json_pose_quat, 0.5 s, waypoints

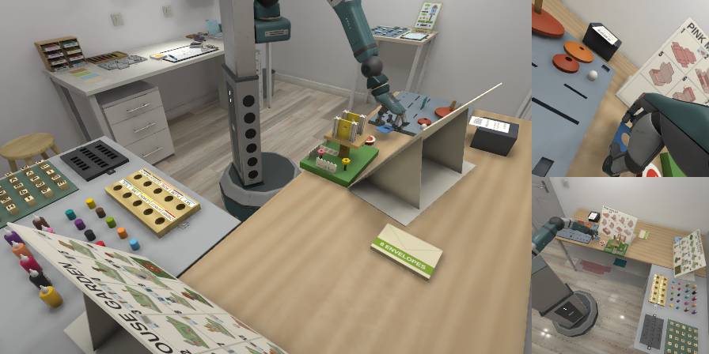R 295 -662 829, 1 -1 -100, 30 -95 1, 26, tips 16 19 107, 16 75 108, 6 45 65. Base. Camera -473 -1398 1357, 26 74 -62, 94 -35 -2
{"arm": {"position": [0.295, -0.662, 0.829], "rotation": [0.004, 0.988, 0.154, 0.004], "gripper": 0.026, "thumb": [0.016, 0.019, 0.107], "index": [0.016, 0.075, 0.108], "middle": [0.006, 0.045, 0.065]}, "base": [0.000, 0.000, 0.000]}

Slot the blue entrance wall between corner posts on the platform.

{"arm": {"position": [0.233, -0.677, 0.916], "rotation": [0.114, 0.978, -0.050, 0.165], "gripper": 0.011, "thumb": [0.016, 0.023, 0.106], "index": [0.016, 0.071, 0.107]}}
